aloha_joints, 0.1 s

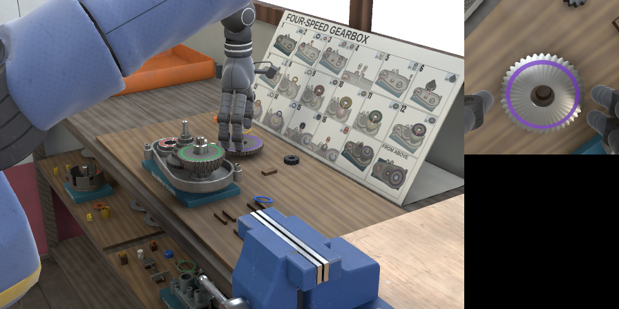R joints 115 24 -119 103 -68 18 -36, 763 -84 64, 0 0 -100, -92 -38 0, 106, tips 0 -65 176, 15 63 178, -15 63 178. Torso joints 550. Base. Camera -299 -922 597, 71 58 -40, 62 -78 -2
[2.011, 0.427, -2.071, 1.801, -1.182, 0.312, -0.626, 0.69, 0.000, -0.065, 0.176, 0.015, 0.063, 0.178, -0.015, 0.063, 0.178, 0.550, 0.000, 0.000, 0.000]

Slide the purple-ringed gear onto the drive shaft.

[2.002, 0.427, -2.073, 1.800, -1.178, 0.304, -0.627, 0.70, 0.000, -0.065, 0.176, 0.015, 0.064, 0.178, -0.015, 0.064, 0.178, 0.550, 0.000, 0.000, 0.000]
